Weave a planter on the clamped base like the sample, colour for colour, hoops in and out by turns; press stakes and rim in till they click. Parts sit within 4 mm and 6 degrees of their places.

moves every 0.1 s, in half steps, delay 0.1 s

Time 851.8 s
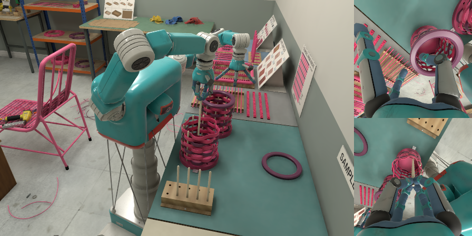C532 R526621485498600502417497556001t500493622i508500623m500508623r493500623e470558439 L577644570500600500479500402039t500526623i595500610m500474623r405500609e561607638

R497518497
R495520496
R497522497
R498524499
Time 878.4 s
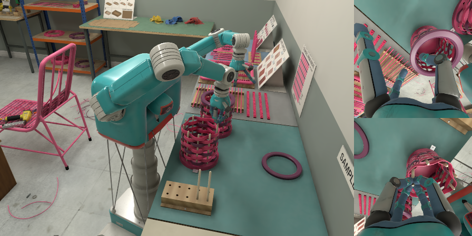C532 R547655493500600501417500556001t500492622i508500623m500507623r493500623e494572452 L577644570500600500479500402039t500526623i595500610m500474623r405500609e561607638

R499522502i471499477r529499476
Ri471499476r529499476
Ri471499476r529499476
Ri471499476r529499476
Ri471499477m501473478r529499476
Ri471499477m501473478r529499476
R497500501i471499477m501473478r529499476
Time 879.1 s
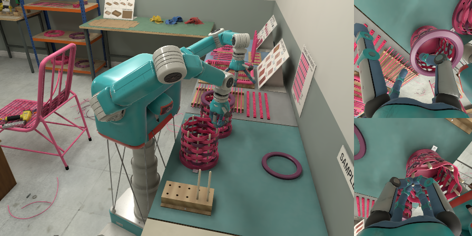C532 R547659493500600501417500556001t500492622i508500623m500507623r493500623e495574452 L577644570500600500479500402039t500526623i595500610m500474623r405500609e561607638

R499506502i471499477m501472478r529499476
R501512503498500499500i471499477m501472478r529499476
R499514502i471499477m501472478r529499476
R497514501i471498477m501473478r529498476
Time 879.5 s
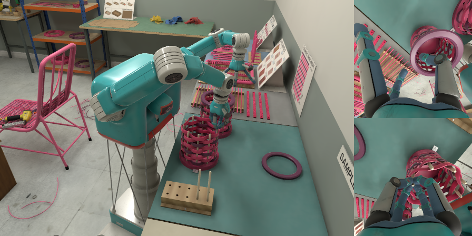C532 R547661493501600500417500556001t500492622i508500623m500507623r493500623e496574453 L577644570500600500479500402039t500526623i595500610m500474623r405500609e561607638

R497516501i471498477m501473478r529498476
R500514500i471498477m501473478r529498476
Ri471498477m501472478r529498476
Ri471498477m501472478r529498476
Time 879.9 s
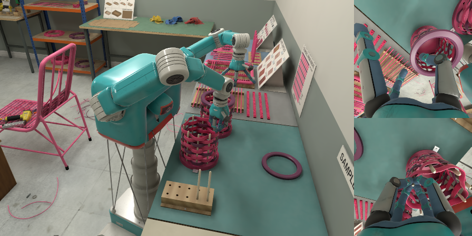C532 R547664493501600500417500556001t500492622i508500623m500507623r493500623e497576453 L577644570500600500479500402039t500526623i595500610m500474623r405500609e561607638

R497496501i471498477m501473478r529498476
Ri471498477m501473478r529498476
Ri471498477m501473478r529498476
Rt500515490i477499483m501478484r523499483
Rt500505497i491499495m500492495r509499495
Rt500499500i501500500m500501500r499500500
Rt500498500i502500500m500502500r498500500
Rt500497500i503500500m500503500r497500500
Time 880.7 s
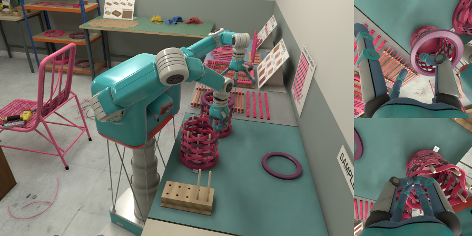C532 R547664493501600500417500556006t500490623i510500623m500509623r491500623e497576453 L577644570500600500479500402039t500526623i595500610m500474623r405500609e561607638

Rt500497499
Rt500498500i502500500
Ri502500500m500502500r497500500
Rt500503501i496500500m500496500r505500500
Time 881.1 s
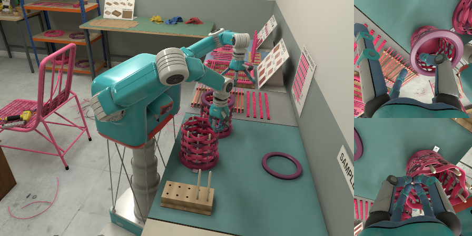C532 R547664493501600500417500556010t500488622i512500623m500511623r489500623e497576453 L577644570500600500479500402039t500526623i595500610m500474623r405500609e561607638

R500490500i495500500
R501482498499500502500t500504500m500495500
R500484500t500505500i494500500m500495500r506500499
R499494502t500505500i494500500m500494500
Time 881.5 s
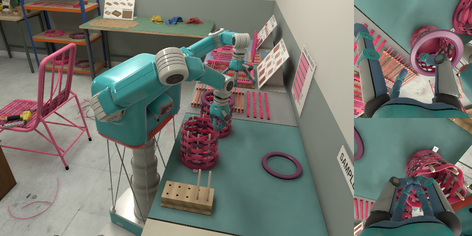C532 R547662493500600500417500556004t500491623i508500624m500508624r492500624e496575453 L577644570500600500479500402039t500526623i595500610m500474623r405500609e561607638

R499502502t500505500r505500499
R500508500t500503498i494500497m500494497r506500497
R498512499t500506497i490500495m500490495r510500496
R498514499t500508496i488500493m500488493r513500494
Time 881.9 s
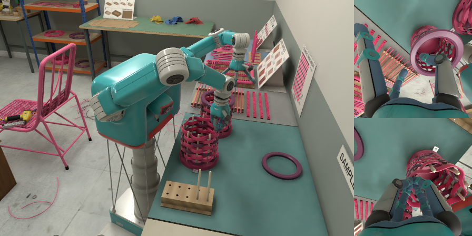C532 R547663493500600500417500556000t500494623i506500624m500505624r494500624e497576453 L576644570500600500479500402039t500526623i595500610m500474623r405500609e561607638

R498518499m500490495
R498522499
Rm500489494
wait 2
R497510497t500503498i494500497m500495497r506500497
R496496494t500500499i499500500m500500501r501500500
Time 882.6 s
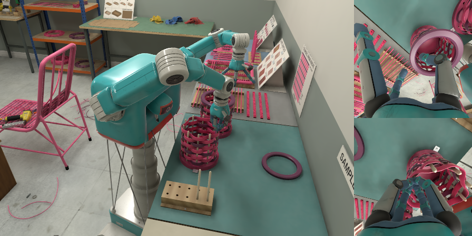C532 R547663493501600500417500556000t500495623i506500624m500505624r495500625e497576453 L576644570500600500479500402039t500526623i595500610m500474623r405500609e561607638

R497478480t500499500i501500500m500502500r499500500
R498460461t500497500i503500500m500502500r498500499
R494458435t500494500i506500499m500506499r494500498
R490468416t500491500i508500499m500508499r491500498
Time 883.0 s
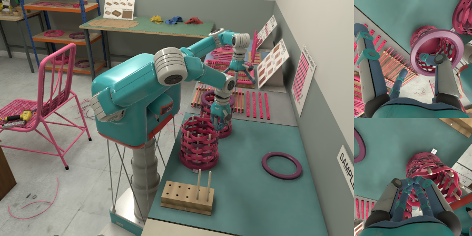C532 R547658487500600500417500556002t500492624i509500625m500508625r492500625e493573447 L577644570500600500479500402039t500526623i595500610m500474623r405500609e561607638

R484478405t500493500i507500499m500507499r493500499e459486441
R478484403i504500499
R471488405r498500500
R466492407
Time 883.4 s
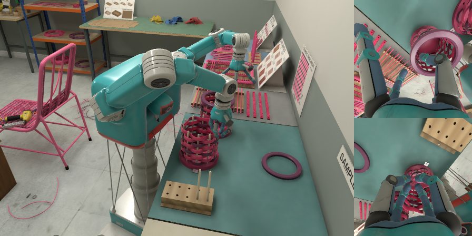C532 R543654467500600500417500556017t500485623i515500623m500515623r485500624e483571433 L577644570500600500479500402039t500526623i595500610m500474623r405500609e561607638

R462496407
R455498409
R449502413498500499500
R446506418e437502453
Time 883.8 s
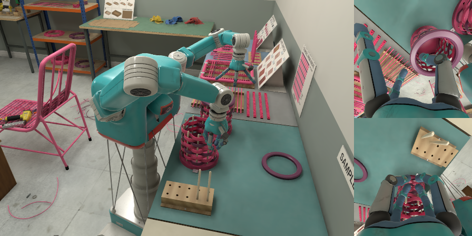C532 R534654446500600500417500556018t500485623i515500623m500516623r484500623e470572420 L577644570500600500479500402039t500526623i595500610m500474623r405500609e561607638

R448510430e442504462
R454512443
R465514463
R480514481e482514480
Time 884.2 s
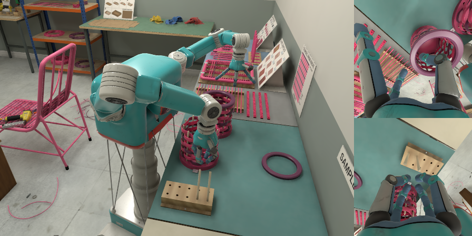C532 R524657432500600500417500556018t500485623i515500623m500516623r484500623e459574413 L576644570500600500479500402039t500526623i595500610m500474623r405500609e561607638

R492508493
hold
hold
hold
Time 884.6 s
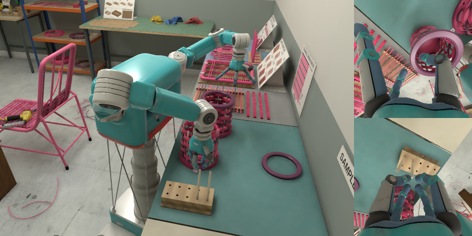C532 R522659430500600500417500556018t500485623i515500623m500516623r484500623e459575411 L577644570500600500479500402039t500526623i595500610m500474623r405500609e561607638

R500508500
R503518499
R503526499499500502500
R500526500t500505500i496500500m500495500r505500500
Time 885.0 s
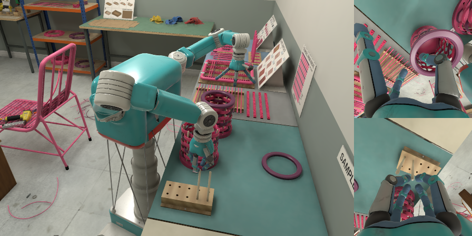C532 R523662430499600500417500556018t500485623i515500623m500516623r484500623e461576411 L577644570500600500479500402039t500526623i595500610m500474623r405500609e561607638

R500520500i495500500m500494500r506500500
R500512500t500506500i495500500
Rt500506500i495500500m500494500r506500500
R497498501t500506500i495500500m500494500r506500500
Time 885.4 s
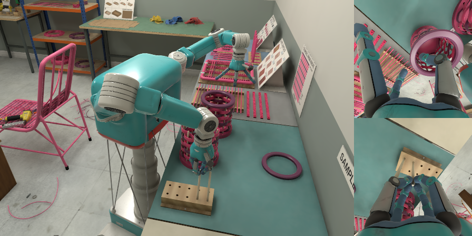C532 R523666430499600499417499556006t500491624i511500623m500510624r490500624e462578411 L577644570500600500479500402039t500526623i595500610m500474623r405500609e561607638

Rt500501500i495500500m500498500r506500500
Rt500503498i497500499m500496498r504500498
Rt500511493i486500491m500484490r515500490
Rt500519487i476500481m500473480r526500480
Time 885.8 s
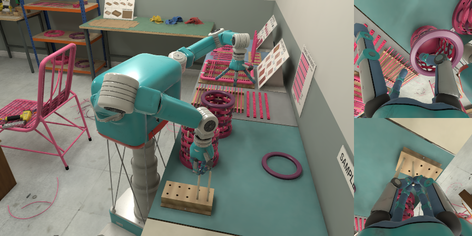C532 R523666430499600499417500556004t500492624i509500624m500509624r492500624e462577411 L577644570500600500479500402039t500526623i595500610m500474623r405500609e561607638

Rt500523484i470500475m500468474r531500474
hold
Ri472500477
Rr530500476
R500496500
R499484502
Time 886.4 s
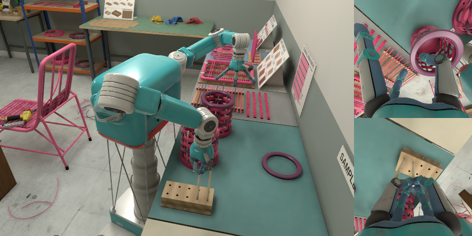C532 R523666430499600500417499556001t500493623i508500622m500508623r493500623e462578411 L577644570500600500479500402039t500526623i595500610m500474623r405500609e561607638

R497468501
R497448501
R500432504
R507422524
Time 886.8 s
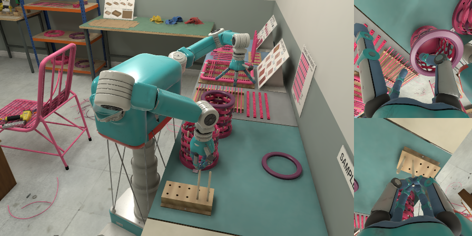C532 R523656430499600500417500556001t500493623i508500622m500508623r493500623e459575412 L576644570500600500479500402039t500526623i595500610m500474623r405500609e561607638

R514418546
R521422566e518464542
R527428579e528462550
R528432586e532468554
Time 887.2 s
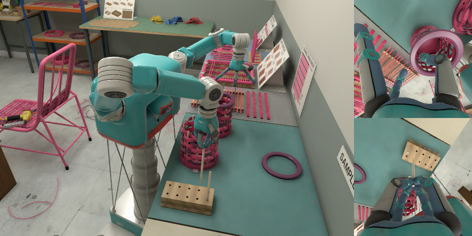C532 R528639443499600499417500556001t500493623i508500622m500508623r493500623e462567420 L577644570500600500479500402039t500526623i595500610m500474623r405500609e561607638

R528436586e534472555
R530438587e535476557
R531440590e536478562
R530444592e537482564
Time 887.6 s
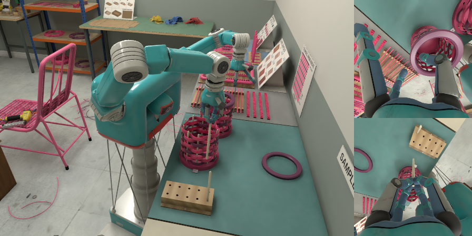C532 R535626462499600499417500556001t500493623i508500622m500508623r493500623e470562433 L576644570500600500479500402039t500526623i595500610m500474623r405500609e561607638

R531446594e537486569
R531450594e540492572
R533454597e539496576
R534460599e541502581
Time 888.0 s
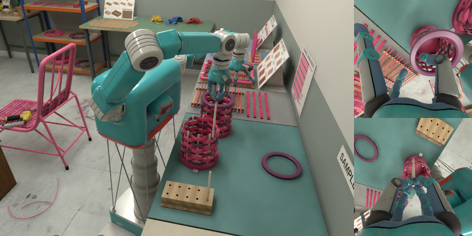C532 R542615483499600499417500556001t500493623i508500622m500508623r493500623e479559449 L577644570500600500479500402039t500526623i595500610m500474623r405500609e561607638

R534470599501500498500e541510581
R531494590e538518573
R526518575e535522559
R514528546e522516532
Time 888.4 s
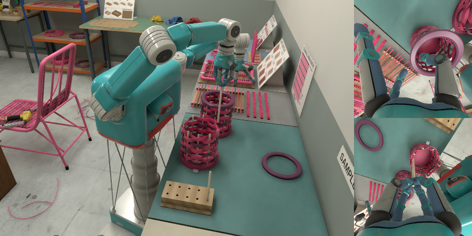C532 R549614503500600499417500556001t500493623i508500622m500508623r493500623e487563465 L577644570500600500479500402039t500526623i595500610m500474623r405500609e561607638

R505526519e510508508
R500516504e503504499
Re501502498
hold
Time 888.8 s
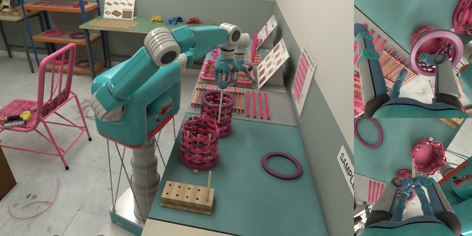C532 R550618505500600499417500556001t500493623i508500622m500508623r493500623e489564467 L576644570500600500479500402039t500526623i595500610m500474623r405500609e561607638

hold
R498500499503500499500
R500504500504500500500
R502506501504500501500
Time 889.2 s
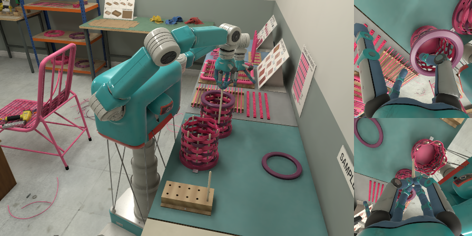C532 R550619505501600501417500556001t500493623i508500622m500508623r493500623e489564465 L576644570500600500479500402039t500526623i595500610m500474623r405500609e561607638

R502506501
R499502502502500501500
R497500501
hold
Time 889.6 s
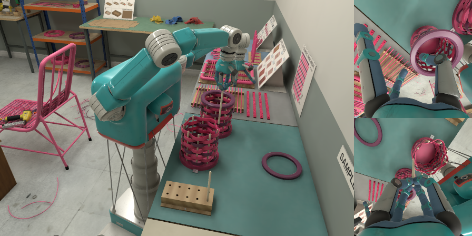C532 R550620505500600503417498556001t500493623i508500622m500508623r493500623e490565465 L577644570500600500479500402039t500526623i595500610m500474623r405500609e561607638

hold
R498500499
R496504499
R496510499501500498500
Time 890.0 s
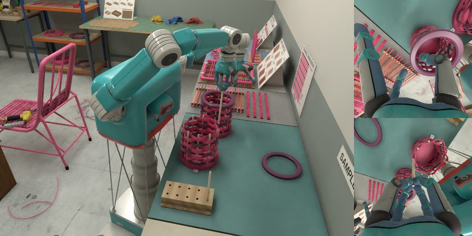C532 R550621505500600503417498556001t500493623i508500622m500508623r493500623e489565464 L577644570500600500479500402039t500526623i595500610m500474623r405500609e561607638

R498512499
R496516500
R496518500
R498522499
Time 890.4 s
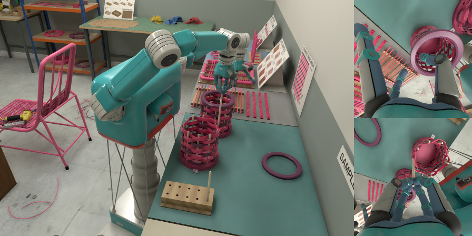C532 R550624505500600503417499556001t500493623i508500622m500508623r493500623e489565463 L577644570500600500479500402039t500526623i595500610m500474623r405500609e561607638

R500526500
R497532501
R497538501
R497548501
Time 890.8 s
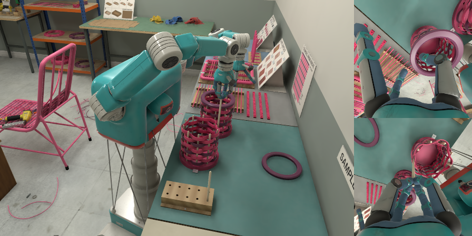C532 R550633505500600503417499556001t500493623i508500622m500508623r493500623e491567462 L576644570500600500479500402039t500526623i595500610m500474623r405500609e561607638

R497556501
R500560500
R500564500501500498500e514514503
R497564501
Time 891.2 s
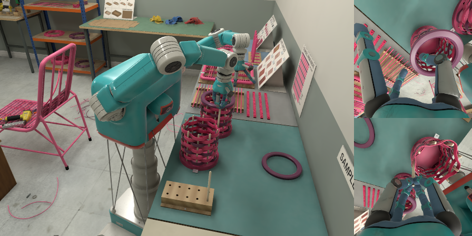C532 R550646505501600503417499556001t500493623i508500622m500508623r493500623e494570462 L577644570500600500479500402039t500526623i595500610m500474623r405500609e561607638

R497560501
R498552499
R498542499
R499522502
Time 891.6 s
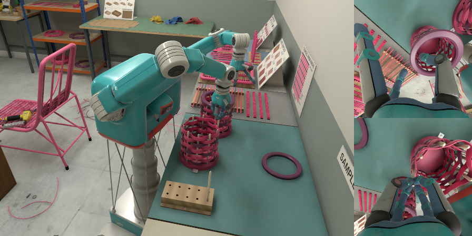C532 R550658505501600503417499556001t500493623i508500622m500508623r493500623e497574462 L577644570500600500479500402039t500526623i595500610m500474623r405500609e561607638

hold
hold
R498496499
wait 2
R499502502
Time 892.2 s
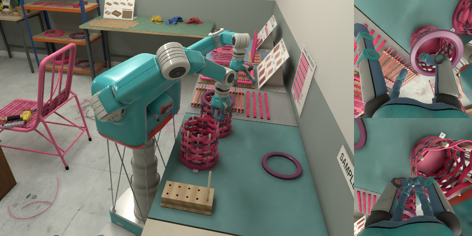C532 R550659505501600503417499556001t500493623i508500622m500508623r493500623e498574462 L577644570500600500479500402039t500526623i595500610m500474623r405500609e561607638

R499508502
R499512502
R497514501
R497516501
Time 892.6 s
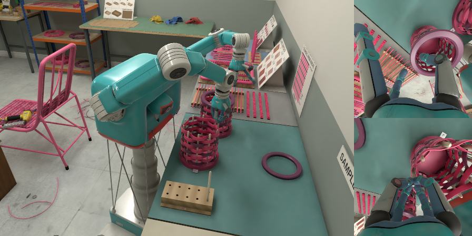C532 R550662505501600503417499556001t500493623i508500622m500508623r493500623e498575463 L577644570500600500479500402039t500526623i595500610m500474623r405500609e561607638

R497516501
hold
R500500500
hold
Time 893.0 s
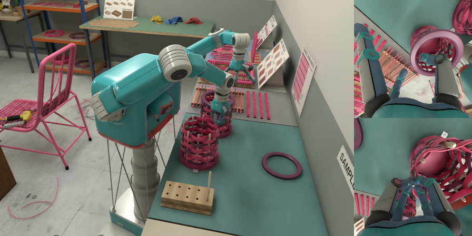C532 R550664505501600503417499556001t500493623i508500622m500508623r493500623e499577463 L577644570500600500479500402039t500526623i595500610m500474623r405500609e561607638

Rt500521485i472500478r530500474
Rt500516489i478500484m500475482r524500482
Rt500506497i492500496m500491495r509500495
Rt500499500i501500500m500501500r499500500
Rt500498500i502500500m500502500r498500500
Rt500497500i503500500m500503500r497500500
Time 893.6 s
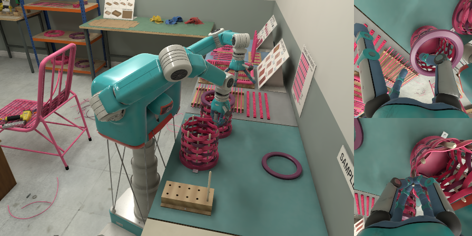C532 R550664505501600503417499556006t500491623i510500623m500510624r491500624e499577463 L577644570500600500479500402039t500526623i595500610m500474623r405500609e561607638

Rt500496499i504500499m500504499r497500499
Rt500496500i504500500r496500500
Ri502500500r497500500
R497496501498500499500t500504500i497500501m500495500r504500500
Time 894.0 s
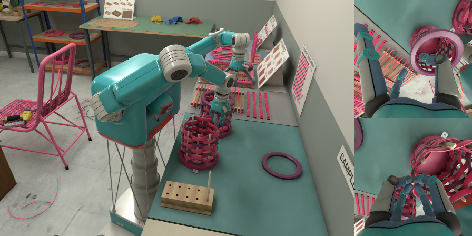C532 R550664505501600503417499556013t500487623i513500623m500513623r487500623e499577463 L577644570500600500479500402039t500526623i595500610m500474623r405500609e561607638

R499490502496500500500t500505500m500496500
R501486503495500502500t500505500i496500500m500495500
R501488503497500503500t500505500i494500500m500495500r506500500
Rt500505500i495500500m500495500r505500500
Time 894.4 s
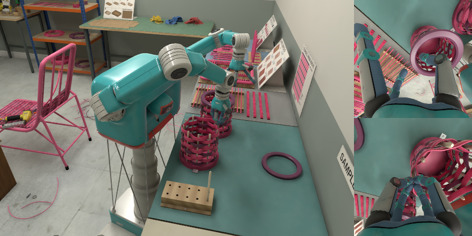C532 R550662505500600500417500556004t500492624i509500623m500509623r491500624e499576465 L577644570500600500479500402039t500526623i595500610m500474623r405500609e561607638

R498502499t500505500i494500500m500494500r506500500
R498508499t500504498i495500498m500495498r505500497
R498512499t500507497i491500496m500492496r510500495
R497514501t500508496i489500494m500489494r512500494
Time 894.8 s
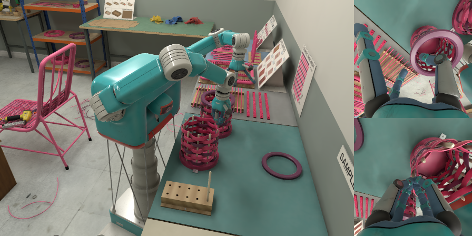C532 R550663505500600500417500556000t500495624i506500624m500506624r494500624e500577465 L576644570500600500479500402039t500526623i595500610m500474623r405500609e561607638

R497518501r511500494
R498522499t500507496
Ri490500494
hold
hold
